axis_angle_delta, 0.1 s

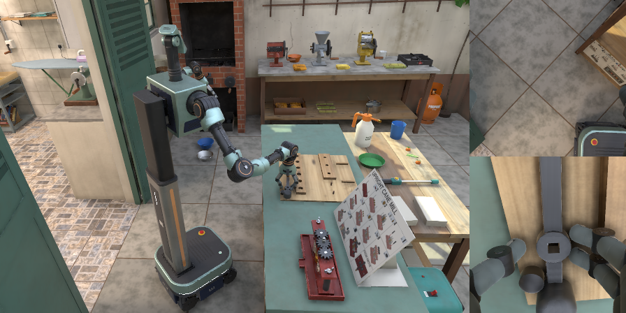R 401 -451 29, 0 0 -100, 69 -72 0, 39, tips 0 -29 146, 12 27 146, -12 27 147. L 542 488 253, 44 0 -90, 0 -100 0, 126, tips 0 75 145, 12 -74 147, -12 -74 147. Base. Camera -625 -1406 1100, 49 69 -53, 80 -60 -4

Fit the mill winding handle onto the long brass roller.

right position: -0.1 0.0 -0.2; rotation: -0.70 -0.03 0.72 0.1; gripper: 3.9; thumb: 0.0 0.0 0.0; index: 0.0 0.0 0.0; middle: 0.0 0.0 0.0
left position: 0.0 0.0 0.0; rotation: 0.75 -0.66 -0.04 0.1
base: 0.0 0.0 0.0
